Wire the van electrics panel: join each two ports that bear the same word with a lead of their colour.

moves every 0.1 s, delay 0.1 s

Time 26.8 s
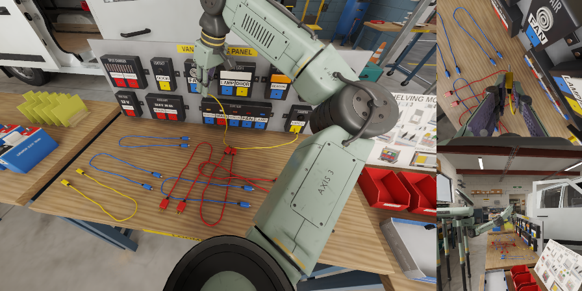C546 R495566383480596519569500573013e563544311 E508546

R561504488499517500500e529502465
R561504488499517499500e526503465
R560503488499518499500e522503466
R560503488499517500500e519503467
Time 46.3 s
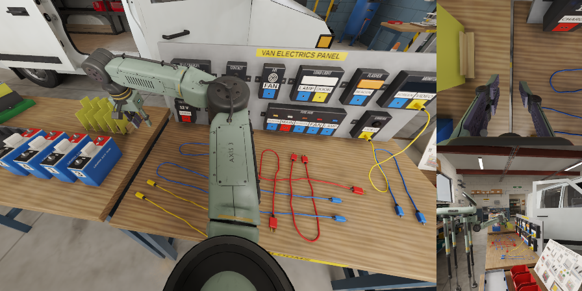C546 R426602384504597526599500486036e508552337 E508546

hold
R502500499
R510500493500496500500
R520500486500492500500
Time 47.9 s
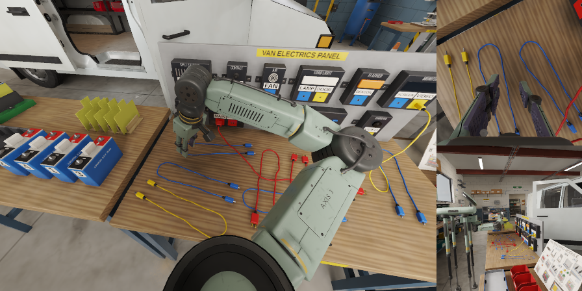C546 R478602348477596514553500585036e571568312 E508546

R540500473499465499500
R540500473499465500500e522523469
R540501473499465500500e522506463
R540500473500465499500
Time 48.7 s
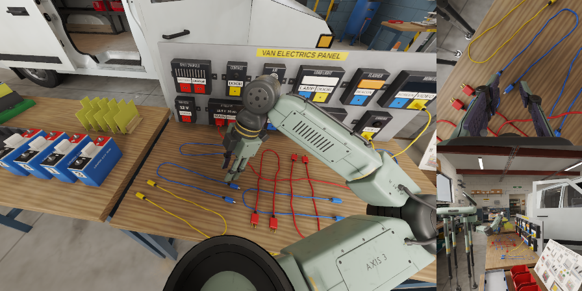C546 R511602326476597490459499591036e591578279 E508546

R542500471499469500500e505476452
R544502470499469500500e502477449
R545503468500470500500e499479445
R543507469500473499500e495480447
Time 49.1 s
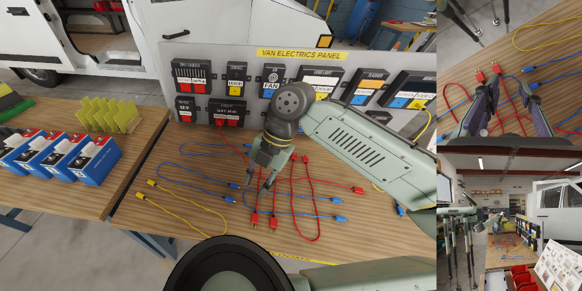C546 R529602313483597480422499563036e594564256 E508546

R536516474499477499500e492480455
R527525481499481499500e492483466
R516527489500488500500e495493480
R505523496500494500500e500503495
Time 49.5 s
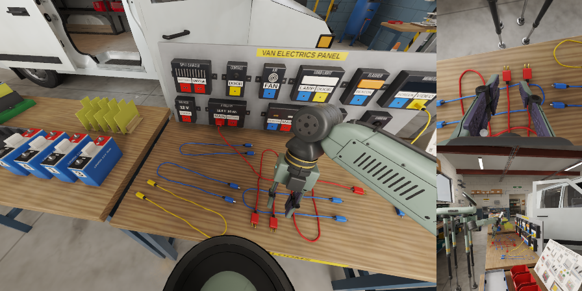C546 R546611301492597475405500530036e591557236 E508546

R500514500
hold
hold
hold
R501508500
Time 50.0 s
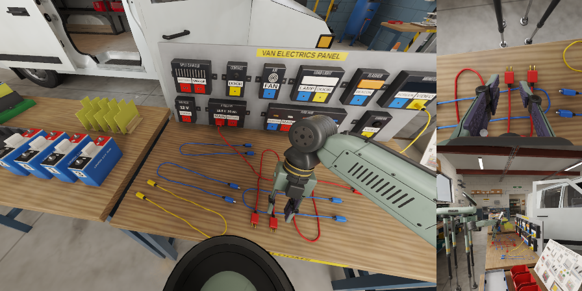C546 R547615300493597475404500527036e592558235 E508546

R501516500
R500520500500499500500
R500521500e502507501
R500518500
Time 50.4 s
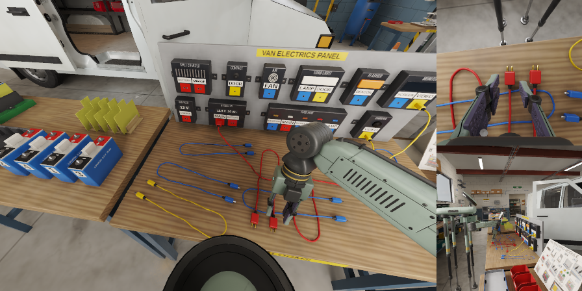C546 R547621300493597475404500527036e592561235 E508546

R500514500
R500509500
R500505500
R500502500
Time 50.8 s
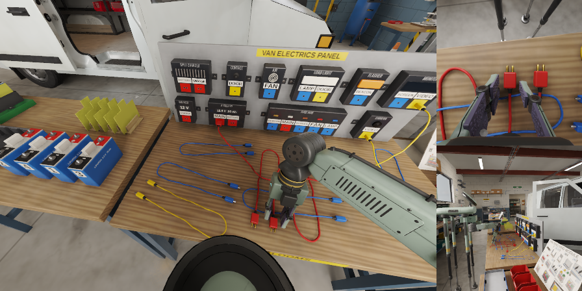C546 R547627300493597475404500526036e593564236 E508546

R500501500
R500501500
R500501500500500500464
R500500500
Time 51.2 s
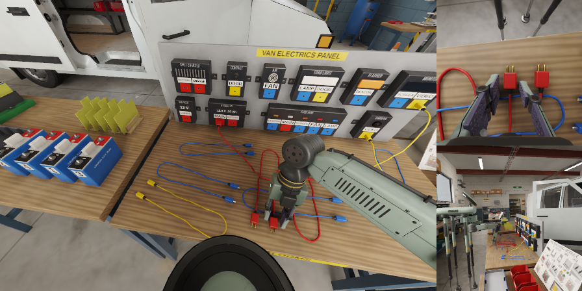C546 R547628300493597475404500526036e593564236 E508546

hold
hold
hold
hold
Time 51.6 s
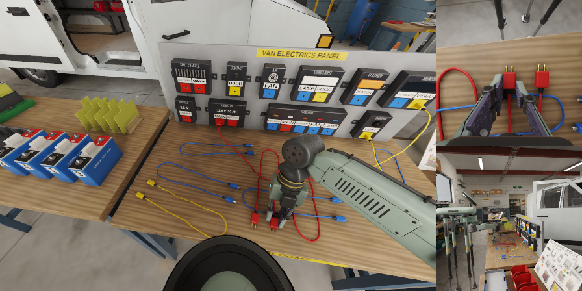C546 R547628300493597475404500526023e593564236 E508546

hold
hold
hold
hold
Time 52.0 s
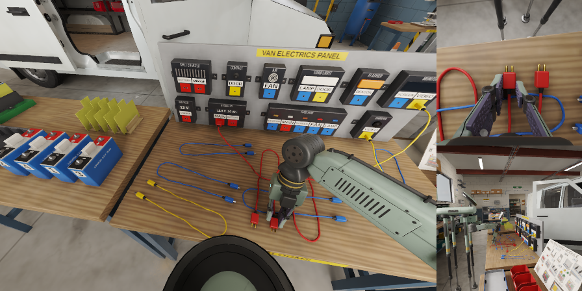C546 R547628300493597475404500526022e593564236 E508546

R500487500500501500500
R500472501500503500500e496485499
R499460506500509500500e495477499
R497454512500515500500e494473504
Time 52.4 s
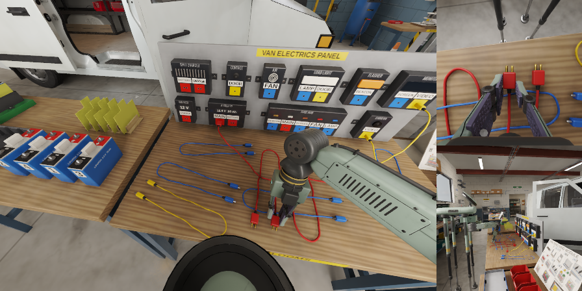C546 R547622301493597475404500528022e592561235 E508546

R495450519499520500500e493469510
R493448524499523500500e491466514
R489449529500526501500e492472518
R486453532500529501500e496484523
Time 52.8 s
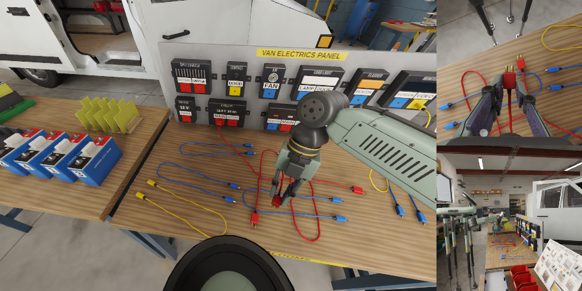C546 R545604307488597478413500550022e589548239 E508546

R481460534500531500500e499493529
R476465536500531500500e499494533
R471471537500532500500e499497536
R469477537500533501500e499502538
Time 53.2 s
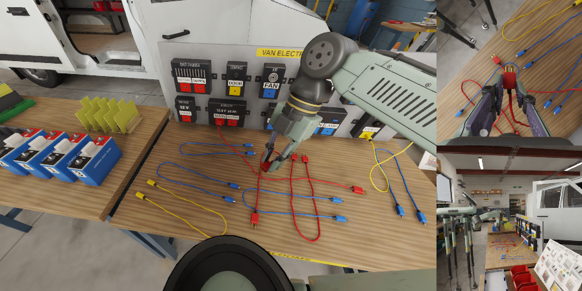C546 R537583323478597486447500585022e587542251 E508546

R467481537501533501500e498505539
R467483536501533500500e495504539
R465485536501534500500e492503541
R465488535500534501500e490503541
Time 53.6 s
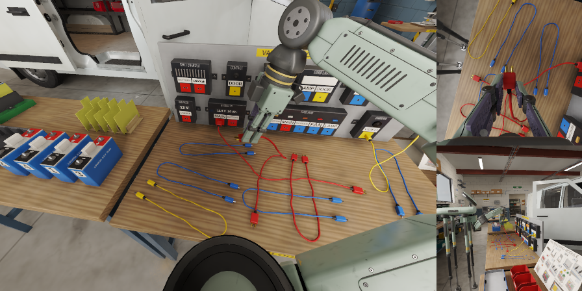C546 R522574339474597498494500600022e586543269 E508546

R463494535500534501500e487504543
R462501535501534500500e484500540
R461509534501534500500e481502540
R462516532501533500500e480506540
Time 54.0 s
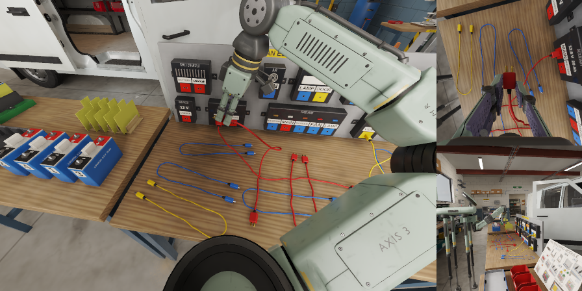C546 R508571352476597509538501592022e580543287 E508546

R463523530501532500500e478509540
R462527529501532500500e475507539
R462529528501531500500e472511540
R462530528501530500500e467506538
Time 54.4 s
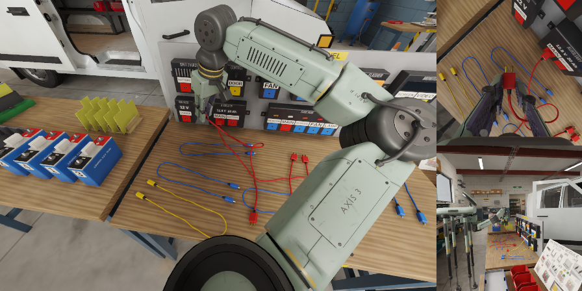C546 R489580367485597521581500559022e570546305 E508546

R461531529501529500500e463505536
R461531530501528500500e459512537
R463533530501525500500
R467535531501523500500
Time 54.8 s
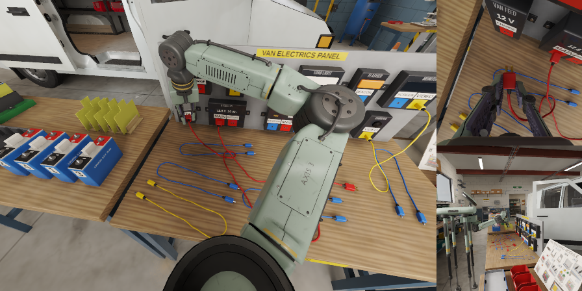C546 R472593380495597526598500518022e553550322 E508546

R476537530501520500500
R488537527501515500500
R498533520501508500500e489514509
R502525513e497510504
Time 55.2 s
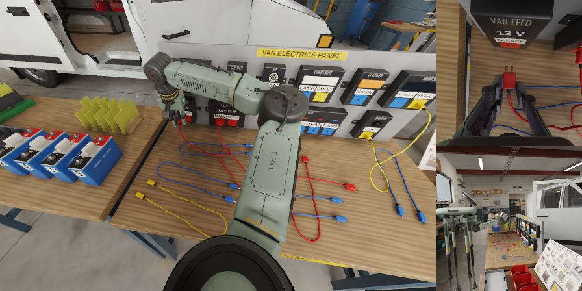C546 R461608393503596526599500489022e538556332 E508546

R503514506
R501505502500500500500
hold
hold
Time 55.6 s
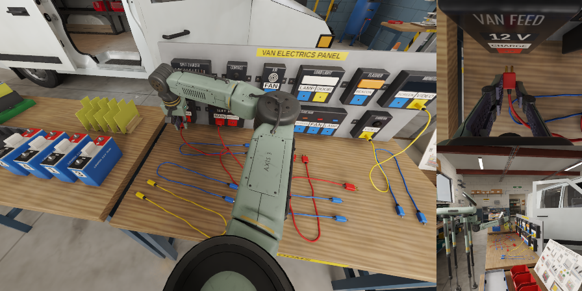C546 R461615396504596527599500486022e537559333 E508546

R501500506
R502499511500501500500
R502500512
R502500511
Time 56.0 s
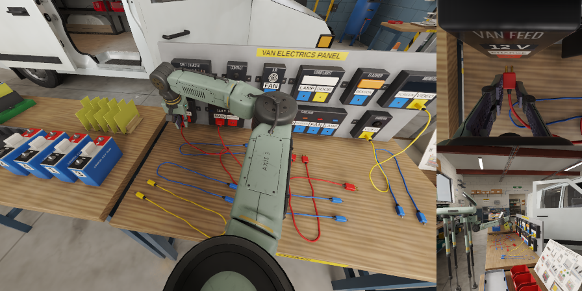C546 R462615399504596526599500486022e536560334 E508546

R501500509
R501500507
R501500507501500500500
R501500508
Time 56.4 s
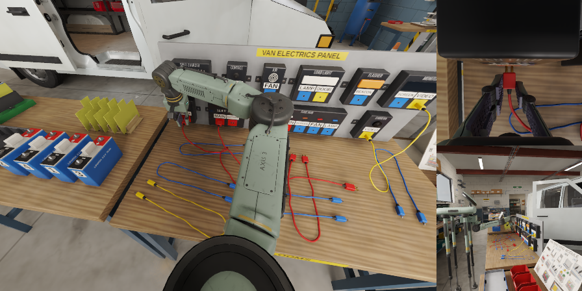C546 R463615403504596526599500486022e534560335 E508546

R501500509502500500500
R502500511
R502500512503501500500
R503500514e497498501
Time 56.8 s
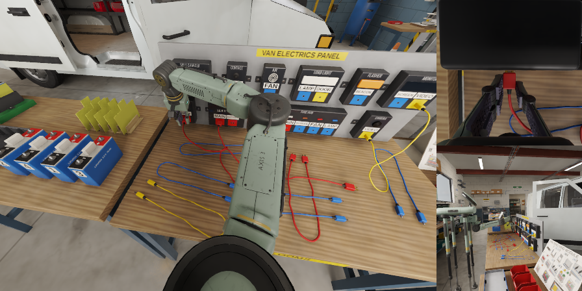C546 R462615405504596526599500486022e533561336 E508546

R503500514504500500500e499497500
hold
hold
R501500505502501500500
R501500501500501500511
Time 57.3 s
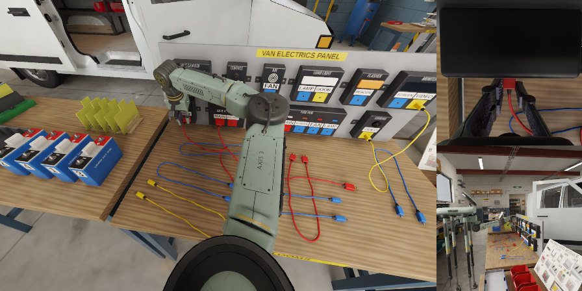C546 R463615406504596527599500486022e532561336 E508546

R500500500
R500500499
hold
R500498499500500500503
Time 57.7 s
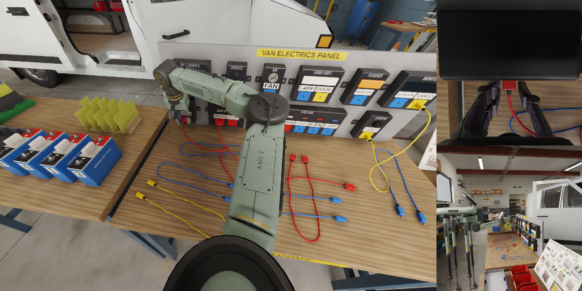C546 R463615406504596526599500485033e532561335 E508546

R499488495
R499478488500499500500
R499474474500494500500e513483491
R501476462500487500500e524484486
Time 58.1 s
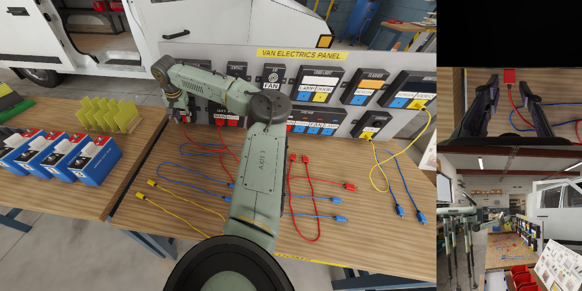C546 R462610403504596526599500486036e533558335 E508546

R510483456500479500500e538492481
R521491454499473500500e547501477
R528497456499469500500e551508473
R531499459499467500500e549514471
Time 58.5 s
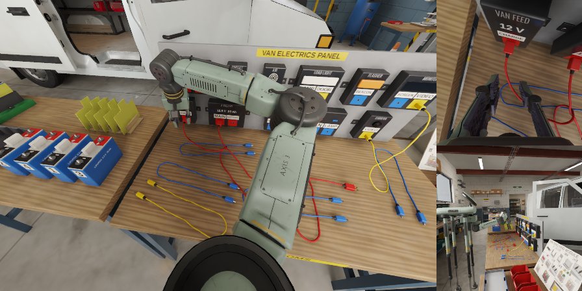C546 R465602388498596527600500509036e548554327 E508546

R531500462499465500500e545518470
R531501464499464500500e540521470
R530501465499463500500e535524471
R529500466499463500500e528523473
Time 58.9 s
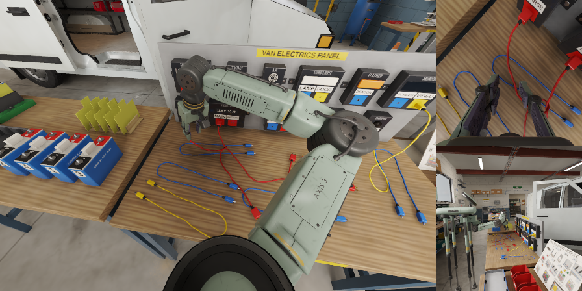C546 R480602368483596522578499562036e569562313 E508546

R529501466499462499500
R528501468499463499500
R528501468499463499500
R527500468499463500500e515520481
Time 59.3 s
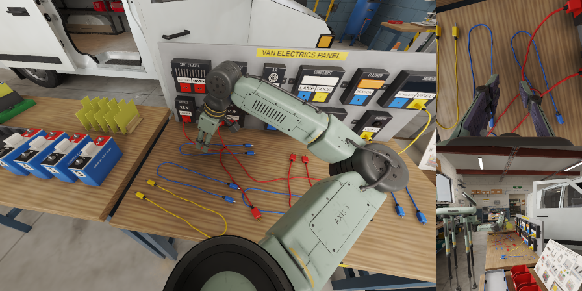C546 R493602353475596510533499594036e580572301 E508546

R528500467499462500500e514505475
R528501467499462499500e515492471
R528501467499463499500e514480467
R529500465499463499500e512475465
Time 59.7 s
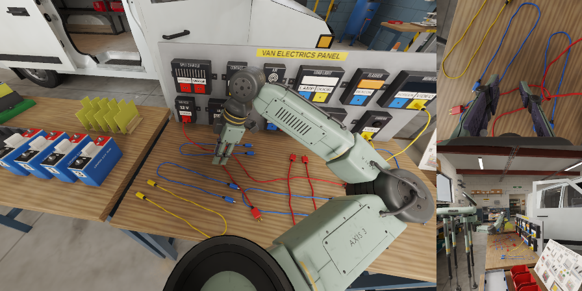C546 R505602339474597495478499598036e587576290 E508546

R529500464499463500500e510475463
R530500463499464500500e508472459
R531501462499466500500e506473455
R531501461499468500500e504476452
